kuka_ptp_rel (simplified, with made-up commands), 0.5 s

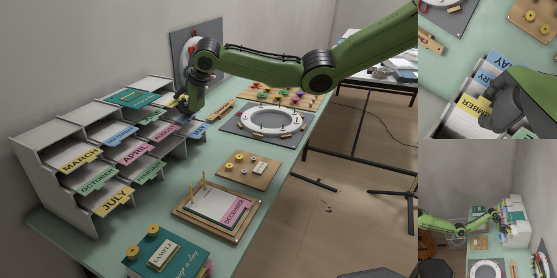R joints 44 25 60 -81 -150, 661 -498 170, 65 -66 -38, -31 23 -92, 16, tips 14 31 124, 24 62 125, 6 62 125, -10 40 66. Torso joints 756. Base. Camera 665 302 518, -10 -84 -53, -99 15 -5

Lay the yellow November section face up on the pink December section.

GRIP(5.4)
SET_thumb({thumb_x 0.5, thumb_y 4.5, thumb_z 0.3})
SET_index({index_x 0.1, index_y -7.7, index_z 0.1})
SET_middle({middle_x 0.0, middle_y -7.8, middle_z 0.0})
